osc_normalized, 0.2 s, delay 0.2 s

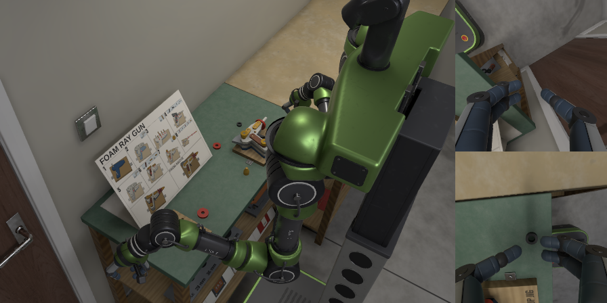R 337 -489 30, 0 0 -100, -100 1 0, 26, tips 0 -22 130, 12 21 130, -12 21 131. L 420 459 136, 23 11 -97, 55 80 22, 30, tips 0 24 146, 12 -24 146, -12 -23 146. Base. Camera -106 829 1281, 34 -59 -73, -85 -53 3

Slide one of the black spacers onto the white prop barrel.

[0.006, -0.002, -0.073, 0.000, 0.000, 0.000, 0.59, 0.000, 0.000, 0.000, 0.000, 0.000, 0.000, 0.000, 0.000, 0.000, 0.000, 0.000, 0.000, 0.000, 0.000, 0.000, 0.52, 0.000, 0.000, 0.000, 0.000, 0.000, 0.000, 0.000, 0.000, 0.000, 0.000, 0.000, 0.000]
